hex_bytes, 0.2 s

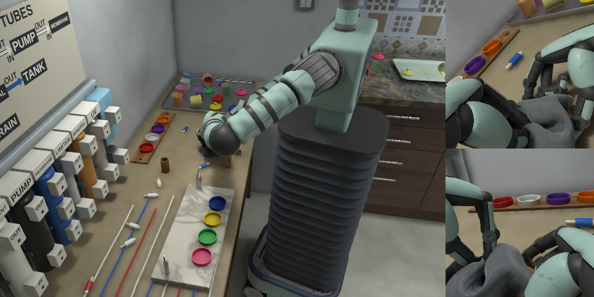R -55 858 1219, -27 61 -74, -94 0 35, 32, tips 14 8 104, 13 70 105, 5 37 53. L -65 842 1191, 17 97 20, 76 0 -65, 0, tips 14 -33 105, 22 -40 105, 5 -39 105. Base. Camera 1727, 0 59 81, 100 0 0

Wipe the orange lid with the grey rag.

800800800800800800C828008008008008008008008008007FE801807800800800FFF800800800800800800800800800800800800
